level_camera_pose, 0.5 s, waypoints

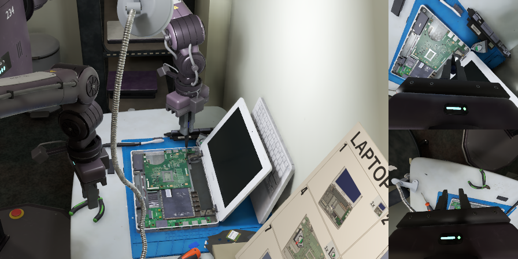R -194 766 788, 0 100 0, -47 0 88, 26. L 11 799 1095, 0 100 0, 72 0 69, 11. Base. Camera 916, 2 59 81, 100 -4 0
R451692447500600500453500588026 L503700524500600500572500569011 B500500500

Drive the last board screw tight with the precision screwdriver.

L502701524500600500572500569000
